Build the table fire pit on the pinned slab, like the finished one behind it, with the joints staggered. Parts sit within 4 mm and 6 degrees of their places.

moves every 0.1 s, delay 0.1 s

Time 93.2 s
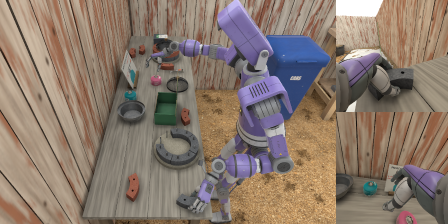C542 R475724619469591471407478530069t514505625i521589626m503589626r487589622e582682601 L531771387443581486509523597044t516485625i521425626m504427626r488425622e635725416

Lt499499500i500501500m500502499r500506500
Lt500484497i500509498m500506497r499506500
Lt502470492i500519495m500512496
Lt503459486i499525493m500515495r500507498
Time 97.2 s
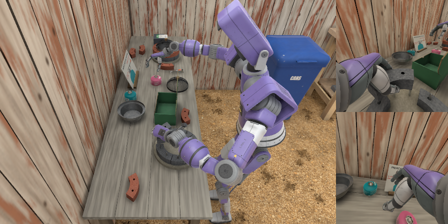C542 R475724619469591471407478531069t514505625i521589626m503589626r487589622e582682601 L494744482510581557586522453039t515483624i520428625m504429625r488432621e560701386

L500509520500515500500
L501507514500511500500
L501504509501506500500
L501501503
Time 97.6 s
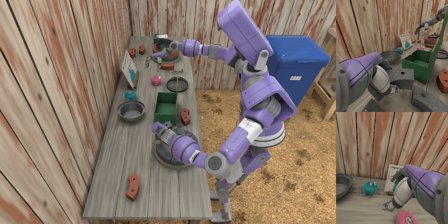C542 R475724619469591471407478531069t514505625i521589626m503589626r487589622e582682601 L495747487518581556579522443039t515483624i520428625m504429625r488432621e554701392

hold
hold
L500499500
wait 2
L500502500498501499500
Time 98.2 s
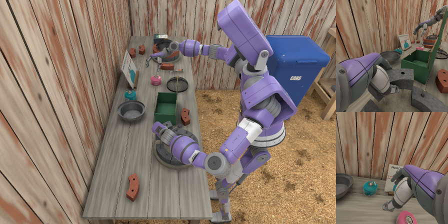C542 R475724619469591471407478531069t514505625i521589626m503589626r487589622e582682601 L495748487518581556579523443039t515483624i520428625m504429625r488432621e555701392

L500504501498502497500
L500506501e495498505
L500506501499501499500
L500508500t504458485m500513496
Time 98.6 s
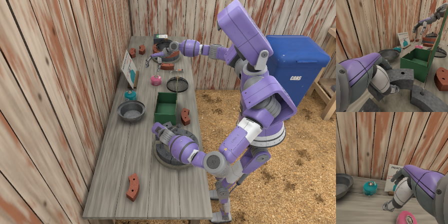C542 R475724619469591471407478531069t514505625i521589626m503589626r487589622e582682601 L495750488521581554578519441039t515483624i520428625m504429625r488432621e553701394

L500511500
L500514499
L500515499
L500518500
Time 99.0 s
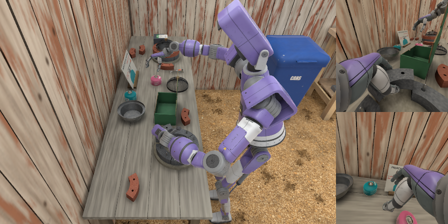C542 R475724619469591471407478531069t514505625i521589626m503589626r487589622e581682601 L495756488521582553578519440039t515483624i520428625m503429625r488432621e554704396

L500518500
L501516499
L500513500
L500510500
